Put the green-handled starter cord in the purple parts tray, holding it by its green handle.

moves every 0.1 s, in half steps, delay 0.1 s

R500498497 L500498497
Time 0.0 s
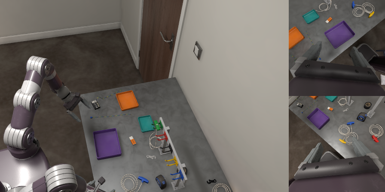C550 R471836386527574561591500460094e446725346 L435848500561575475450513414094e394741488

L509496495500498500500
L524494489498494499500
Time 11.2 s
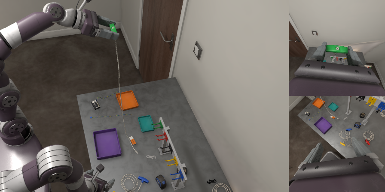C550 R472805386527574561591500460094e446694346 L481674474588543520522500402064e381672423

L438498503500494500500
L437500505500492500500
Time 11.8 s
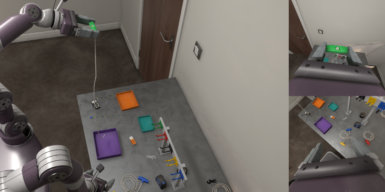C550 R471805386527574561591500460094e446694346 L462674476587541527529500404064e370673412

L461500504
L469500503500496500500
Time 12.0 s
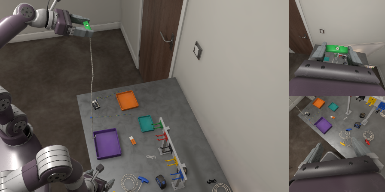C550 R471805386527574561591500460094e446694346 L457674476587540528531500405064e369674409

L480500502
L487500500
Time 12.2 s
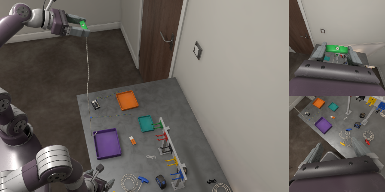C550 R471805386527574561591500460094e446694346 L455674476587540529532500405064e368674407

hold
hold
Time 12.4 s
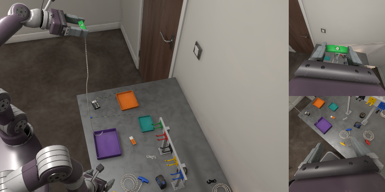C550 R471805386527574561591500460094e446694346 L454674476587540529532500405064e368674406

hold
hold
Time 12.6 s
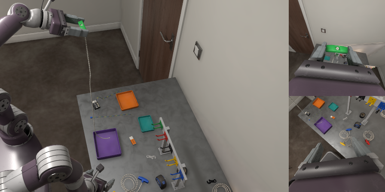C550 R471805386527574561591500460094e446694346 L454674476587540529532500405064e368674406

hold
hold
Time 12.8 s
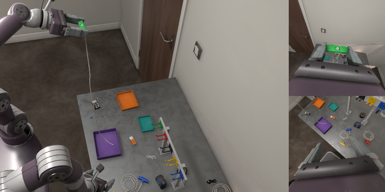C550 R471805386527574561591500460094e446694346 L454674476587540529532500405064e368674406

hold
hold
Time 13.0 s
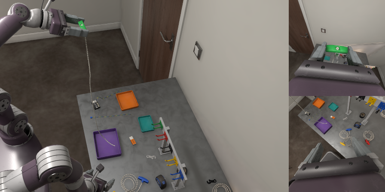C550 R471805386527574561591500460094e446694346 L454674476587540529532500405064e368674406

hold
hold
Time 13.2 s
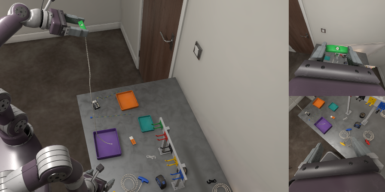C550 R471805386527574561591500460094e446694346 L454674476587540529532500405064e368674406

hold
hold
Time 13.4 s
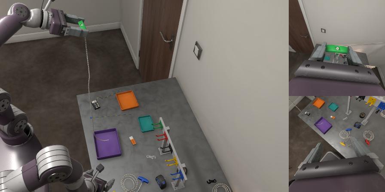C550 R471805386527574561591500460094e446694346 L454674476587540529532500405064e368674406

hold
hold
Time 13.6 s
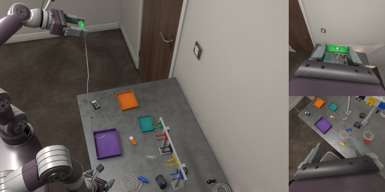C550 R471805386527574561591500460094e446694346 L454674476587540529532500405064e368674406

hold
hold
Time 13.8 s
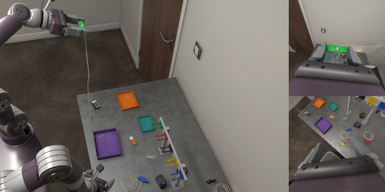C550 R471805386527574561591500460094e446694346 L454674476587540529532500405064e368674406

hold
hold
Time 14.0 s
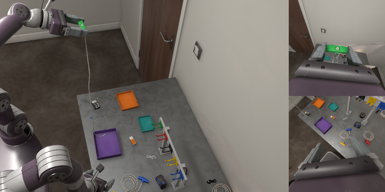C550 R471805386527574561591500460094e446694346 L454674476587540529532500405064e368674406

hold
hold
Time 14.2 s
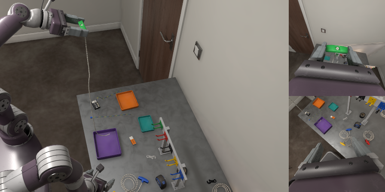C550 R471805386527574561591500460094e446694346 L454674476587540529532500405064e368674406

hold
hold
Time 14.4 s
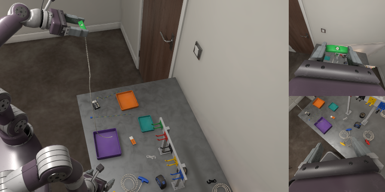C550 R471805386527574561591500460094e446694346 L454674476587540529532500405064e368674406

hold
hold
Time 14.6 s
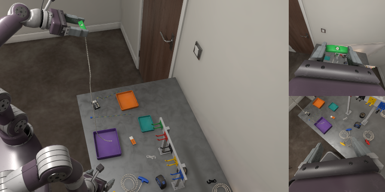C550 R471805386527574561591500460094e446694346 L454674476587540529532500405064e368674406

hold
hold
